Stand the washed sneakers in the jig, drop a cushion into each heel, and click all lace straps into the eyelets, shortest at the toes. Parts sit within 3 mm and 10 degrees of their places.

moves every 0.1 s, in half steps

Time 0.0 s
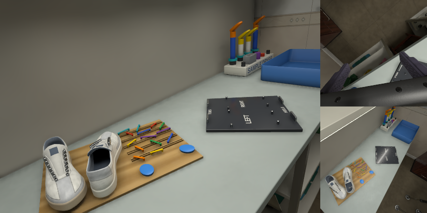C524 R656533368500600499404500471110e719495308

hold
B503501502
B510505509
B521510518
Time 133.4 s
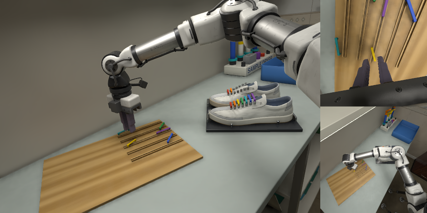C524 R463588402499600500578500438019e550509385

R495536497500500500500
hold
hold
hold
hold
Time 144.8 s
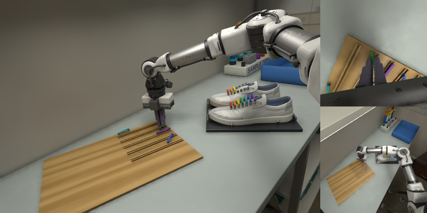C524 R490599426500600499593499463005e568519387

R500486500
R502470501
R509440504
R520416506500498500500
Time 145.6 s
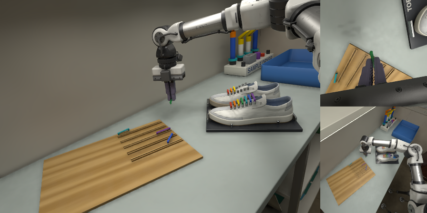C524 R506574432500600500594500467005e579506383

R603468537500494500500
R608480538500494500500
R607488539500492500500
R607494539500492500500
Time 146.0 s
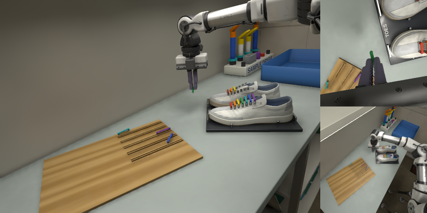C524 R528570440499600500596501472005e592505378

R608500538500494500500
R609502539500494500500
R609504539501494498500
R607506539501494498500
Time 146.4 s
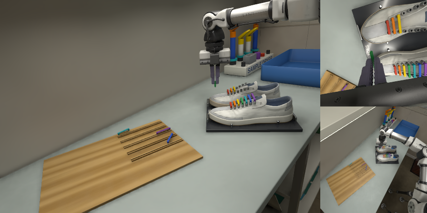C524 R552570448499600500597501476005e602506374

R607510539500494500500
R605512538500496500500
R586520530
R563526521
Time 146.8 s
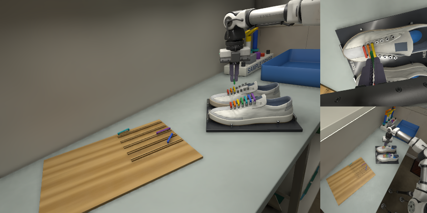C524 R571573455499600500598501478005e607510372

R533526513
R511524505
R499518502
R497510501
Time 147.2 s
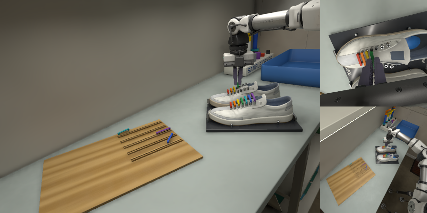C524 R574578456499600500598501478005e608513372

R498504499
hold
hold
hold
R500504500
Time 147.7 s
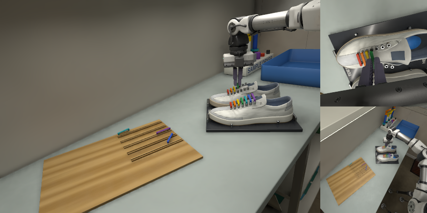C524 R574578456499600500598501478005e608513372

R500508500500498500500
R500512500
R500512500
R500512500
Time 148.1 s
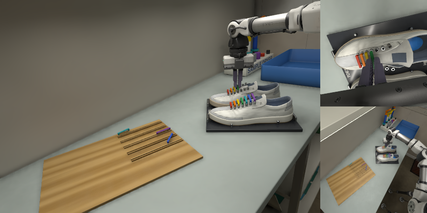C524 R574581456499600500598501479005e608514372

R500514500
R500518500
R500524500
hold
R500524500
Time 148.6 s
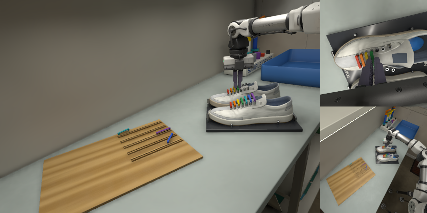C524 R574581456499600500598501479005e608515373

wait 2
R500512500
R500504500497500501510
R500502500497500501508
hold
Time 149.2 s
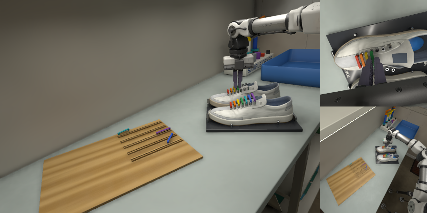C524 R574581456499600499598501479005e608515373

R500502500500500500500
R500500500
hold
R500496500
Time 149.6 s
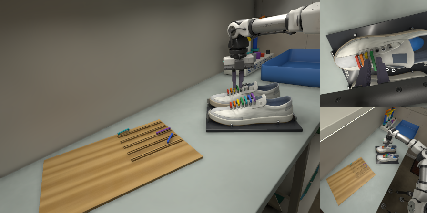C524 R574581456499600500598501479013e608515373

R500486500
R496474499
R482466495
R461464490
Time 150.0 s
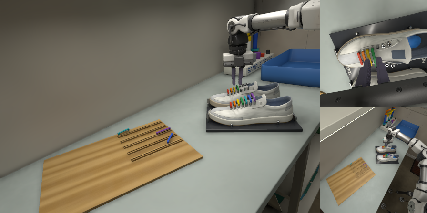C524 R573577455499600499598501479013e607512372

R432468482500504500500
R408476475500506500506
R397484473500510500500
R394488474500514500500
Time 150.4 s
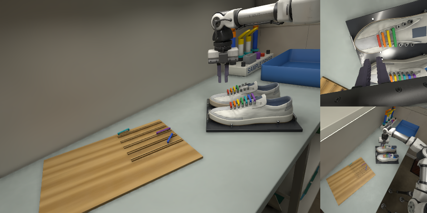C524 R555571451499600500597501475019e602508374

R396492475500516500500
R394494474500518500500
R394498474500520500500
R394500474499522502500
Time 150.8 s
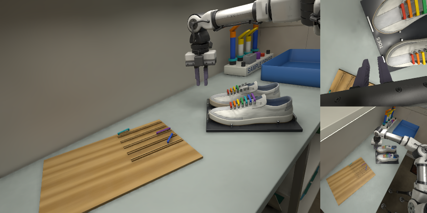C524 R533570445500600500593500462019e593505378

R396500472499522502500
R396500472500522500500
R396498472500524500500
R394498474500524500500
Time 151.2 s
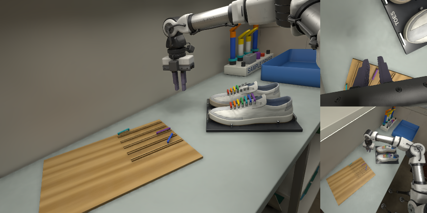C524 R510570440500600500585500447019e579504382

R394500474500524500500
R394502474500522500500
R396506472499522502500
R397510473499522502500
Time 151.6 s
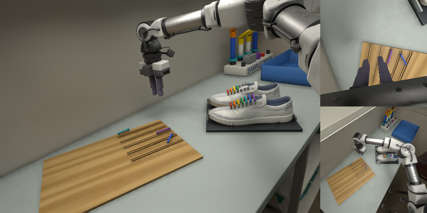C524 R488570434500600499575500434019e563505384

R397514473500520500500
R397520473500518500500
R400532475500516500500
R407544477502516501500
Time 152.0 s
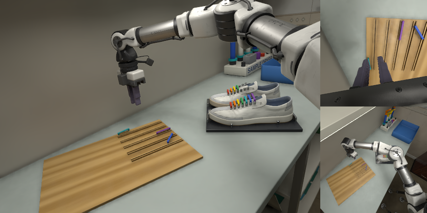C524 R466574428500600499565499424019e544509384

R417560479502512501500
R432574482500508500500
R459574489
R481562496
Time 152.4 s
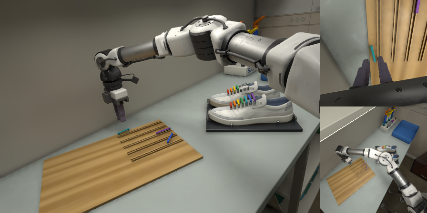C524 R452589425500600499560499420019e530518382

R494534498
hold
hold
hold
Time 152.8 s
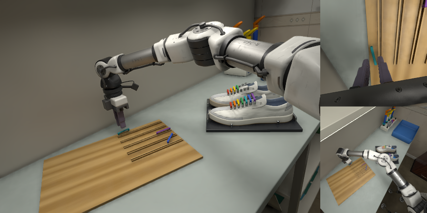C524 R451593424500600500560500420019e529520382

hold
R502514501
R502530501500502500500
R502532501
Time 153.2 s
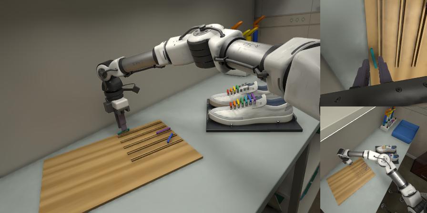C524 R451597425500600499559500419019e529522382

R500524500
R500512500
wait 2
R500500500500500500481
hold
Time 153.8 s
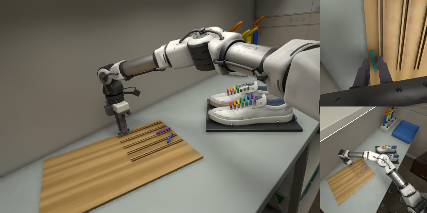C524 R451599425500600500559500419019e529523382

hold
hold
hold
hold
R502492501
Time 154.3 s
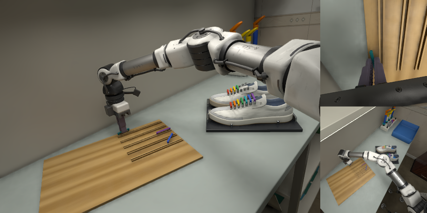C524 R451599425500600500559500419005e529523382

R502480501
R504456501
R512428504500498500500
R532414507500494500500
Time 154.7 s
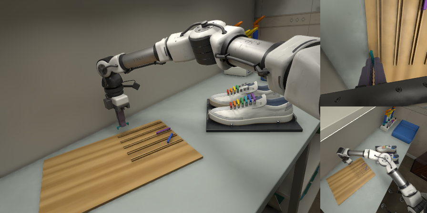C524 R453590425500600500559500420005e531518382

R553416512500490500500
R571428517500488500500
R585444522500486500500
R595460524498484499500
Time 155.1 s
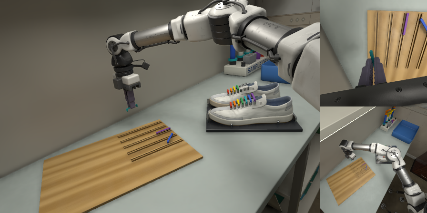C524 R467575428499600500566501425005e545508384

R601472526498482499500
R601480526500482500500
R604486525500480500500
R604492525500480500500e583498496
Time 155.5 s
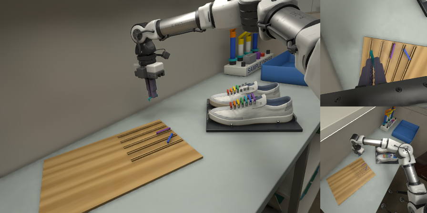C524 R485570433499600500574501433005e564504384

R604496525500480500500
R604500525500478500500
R606500526501478498500
R604502528499480497500
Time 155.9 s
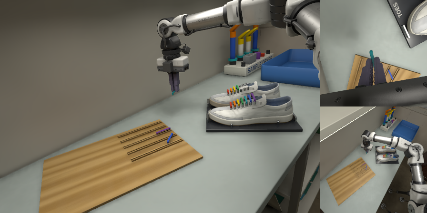C524 R511570439499600500585501447005e580504382

R603502527498480499500
R604502525500480500500
R607500525500480500500
R604500525500480500500
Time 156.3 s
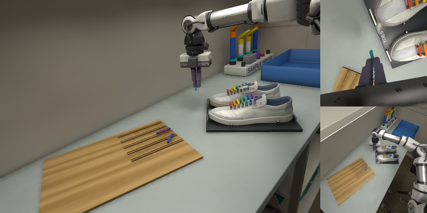C524 R533570445499600500592500461005e593505378

R603502527500482500500
R604504525501484498500
R606504526501486498500
R604504525500486500500
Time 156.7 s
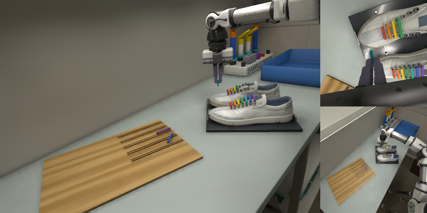C524 R555570450500600500596500472005e603507374

R603506527500488500500
R593512523500492500500
R575516518
R548520511
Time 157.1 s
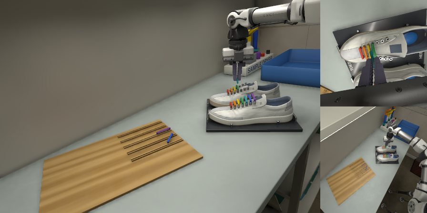C524 R573572454499600500598501478005e608510371

R523522506
R506520502
R497514501
R497508501
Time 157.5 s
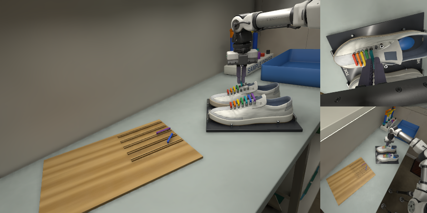C524 R577577455499600500598501478005e609512371

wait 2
R500500500
hold
R500502500501500503500
R500506500501498506500
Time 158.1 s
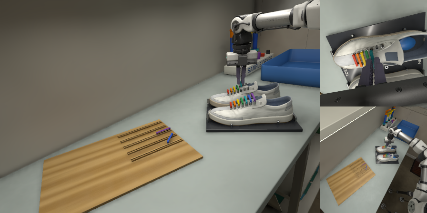C524 R577577455499600500598501478005e609513371

R501510498501498506500
R501510498
R500512500
R500514500
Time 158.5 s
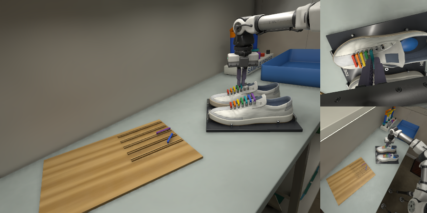C524 R577579455496600500598504479005e611514371

R500516500
R500518500
R500522500
hold
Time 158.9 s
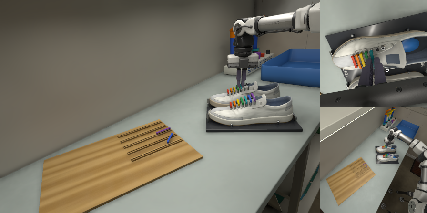C524 R577580455496600501598504479005e611515371

hold
R500512500
R500504500500500500510
R500502500500500500508
hold
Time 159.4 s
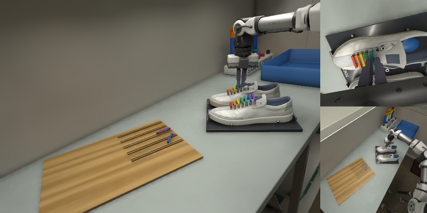C524 R577580455496600501598504479014e611515371

R500500500
R500496500
R500486500
R497474498
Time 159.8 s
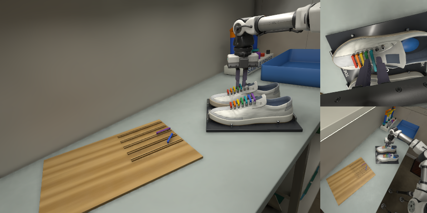C524 R577579455496600501598504479013e611514370

R482466488
R462466474500500500506
R437470457500502500500
R418478446
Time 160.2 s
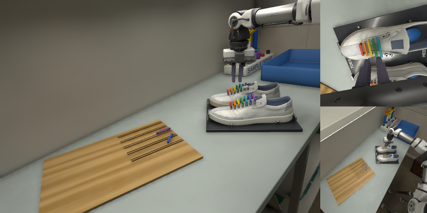C524 R570572450496600501598504479017e612509369

R408486439498504499500
R407492438498504499500
R405494437498504499500
R405496437498506499500
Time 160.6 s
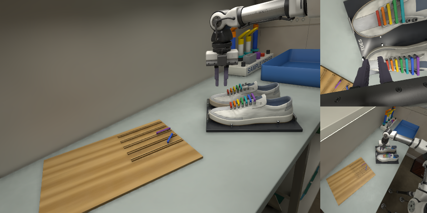C524 R550570437497600501597503476019e610504368

R407498438500506500500
R407500438500506500500
R407502438498506499500
R407506438498506499500e458496522
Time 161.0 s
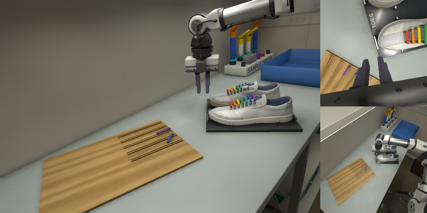C524 R530570424498600501596502471019e603500371

R407514438498506499500
R408520439500506500500
R410530440500506500500
R415542444
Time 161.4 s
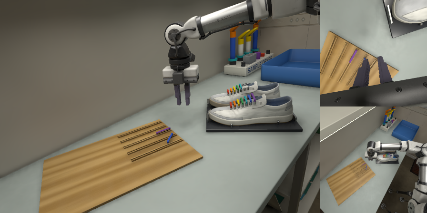C524 R513573413499600501595501468019e593500376

R425562451497504501500
R440576461
R461574476
R482562488
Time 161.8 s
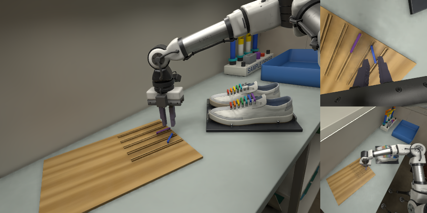C524 R497588403500600499594500465019e582505382

R495536497
hold
hold
hold
hold
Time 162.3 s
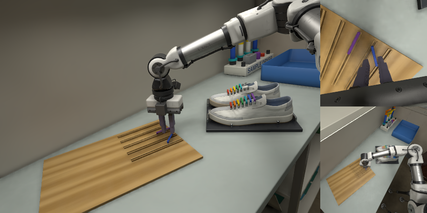C524 R497593402499600499594500465019e581508383

R503514499501500498500
R504528498501502498500
R503530499
R500520500
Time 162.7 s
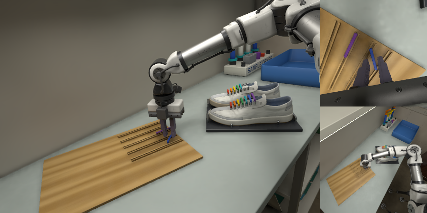C524 R497597402500600500594500465019e580510383

R500512500
hold
hold
R500498500500500500481
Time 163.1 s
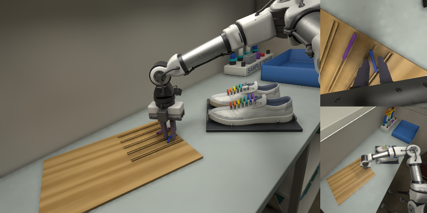C524 R497599402500600500593500465019e580510383

hold
hold
hold
hold
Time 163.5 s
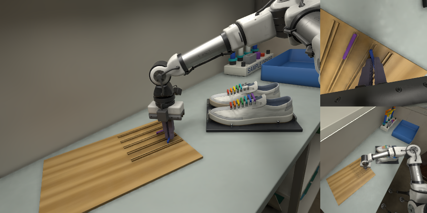C524 R497599402500600500593500465006e580510383

hold
R500498500
R500488500
R502470501
R509442504
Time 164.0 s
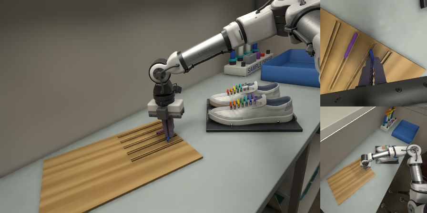C524 R497597402500600500593500465005e581509383

R519418511500498500500
R539414524
R557422537498496499500
R572438547498496499500
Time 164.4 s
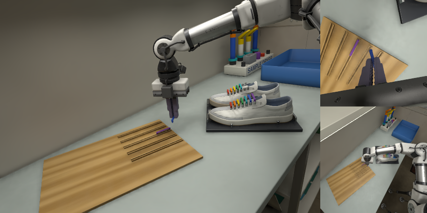C524 R505579407500600500594500466005e588500378

R582452554500496500500e561508479
R590468557500496500500e566530482
R593480559500494500500e557526481
R593486559501494498500e545514480
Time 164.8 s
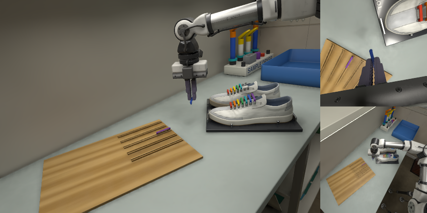C524 R523571419500600499595500470005e601503374

R593492559501494498500e541510480
R593496559500494500500
R593500559500494500500
R592502561
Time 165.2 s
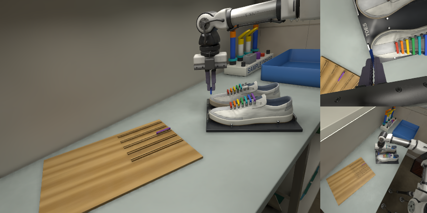C524 R541570429500600499596500473005e609506370

R592502561500496500500
R593502559500494500500
R593504559
R593504559501496498500
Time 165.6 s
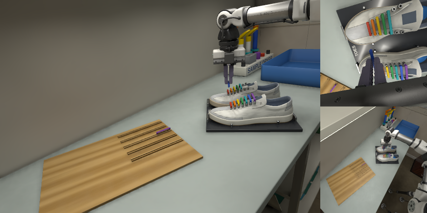C524 R563570444499600499597501477005e612509368

R590506557
R575508549
R557512537
R530518520
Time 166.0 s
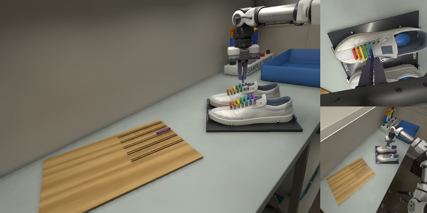C524 R579572454500600499598500478005e611512370

R510520507
R499518502
R500512500
R500506500
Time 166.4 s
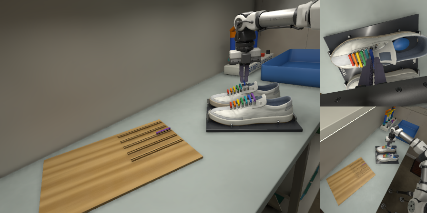C524 R580576455500600500598500478005e611514370

hold
hold
R498504499501498503500
R499510497501498506500
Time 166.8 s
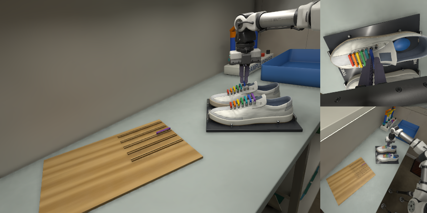C524 R580576455499600500598501479005e611514370

R499512497
R500510500
R497512501
R498514499
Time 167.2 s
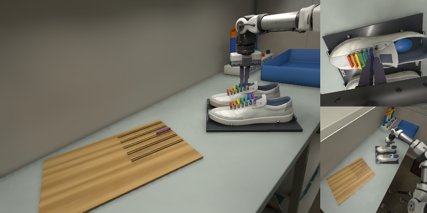C524 R580578455498600500598502479005e612516370

R500518500
R500524500
R498524499
hold
hold
